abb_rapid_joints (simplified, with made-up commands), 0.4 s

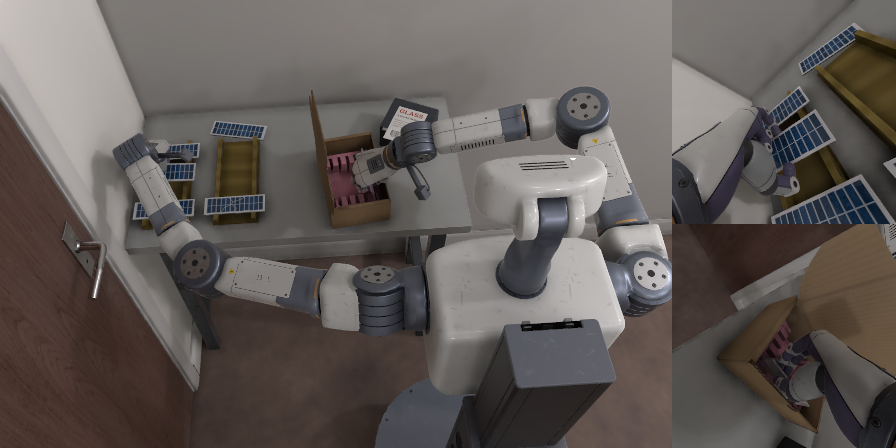R joints 101 -1 -105 90 83 -41 -12, 489 202 854, 43 -2 -90, -18 98 -11, 5, tips 15 37 124, 24 57 125, 6 56 125, -10 43 56, -22 42 51. L joints 60 71 -44 49 86 -62 -31, 565 699 846, -1 6 -100, -100 1 1, 27, tips 16 -18 108, 17 -75 107, 6 -45 62, -10 -43 56, -22 -42 51. Torso joints 566. Base. Camera -432 289 2049, 56 0 -83, -5 -100 -4
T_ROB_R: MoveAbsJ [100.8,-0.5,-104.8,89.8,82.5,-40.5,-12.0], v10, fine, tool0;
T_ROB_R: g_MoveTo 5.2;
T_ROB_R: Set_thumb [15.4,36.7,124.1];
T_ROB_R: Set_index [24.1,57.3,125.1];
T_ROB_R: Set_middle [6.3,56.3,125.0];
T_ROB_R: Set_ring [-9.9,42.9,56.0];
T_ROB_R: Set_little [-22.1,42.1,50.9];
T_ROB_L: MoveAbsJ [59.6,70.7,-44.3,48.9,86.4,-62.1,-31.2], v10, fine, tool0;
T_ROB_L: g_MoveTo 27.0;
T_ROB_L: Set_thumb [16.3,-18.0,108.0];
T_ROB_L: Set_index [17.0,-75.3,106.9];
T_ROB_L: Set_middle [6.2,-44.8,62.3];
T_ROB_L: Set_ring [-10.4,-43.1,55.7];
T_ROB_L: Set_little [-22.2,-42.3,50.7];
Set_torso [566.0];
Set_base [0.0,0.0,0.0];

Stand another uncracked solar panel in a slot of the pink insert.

T_ROB_R: MoveAbsJ [104.0,0.5,-102.6,90.4,86.4,-42.0,-13.6], v100, fine, tool0;
T_ROB_R: g_MoveTo 8.3;
T_ROB_R: Set_thumb [15.5,35.1,124.2];
T_ROB_R: Set_index [24.1,58.1,125.1];
T_ROB_R: Set_middle [6.3,59.2,125.2];
T_ROB_R: Set_ring [-9.9,42.9,60.0];
T_ROB_R: Set_little [-21.1,40.1,55.9];
T_ROB_L: MoveAbsJ [65.8,72.0,-39.6,51.4,93.4,-74.6,-38.2], v300, fine, tool0;
T_ROB_L: g_MoveTo 11.7;
T_ROB_L: Set_thumb [18.3,-32.0,102.9];
T_ROB_L: Set_index [18.0,-64.3,104.9];
T_ROB_L: Set_middle [6.3,-44.8,62.2];
T_ROB_L: Set_ring [-10.6,-43.4,55.6];
T_ROB_L: Set_little [-21.8,-42.3,50.6];
